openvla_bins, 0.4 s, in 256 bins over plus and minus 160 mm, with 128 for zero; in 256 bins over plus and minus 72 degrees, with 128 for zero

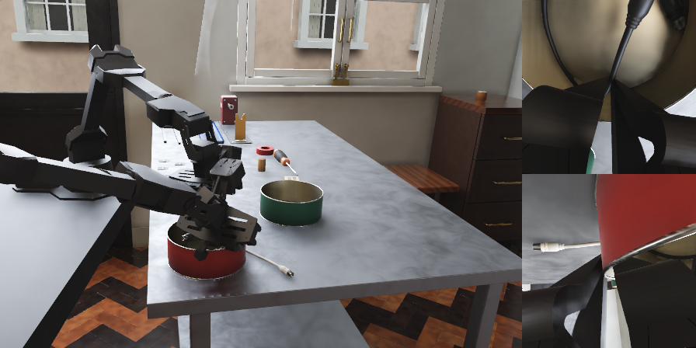R -39 131 838, 38 47 80, -87 -11 49, 4. L -99 98 904, 11 93 35, -86 -9 50, 4. Camera 447, 4 -95 -32

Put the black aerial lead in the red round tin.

128 128 128 128 128 128 0 123 126 127 132 108 122 0
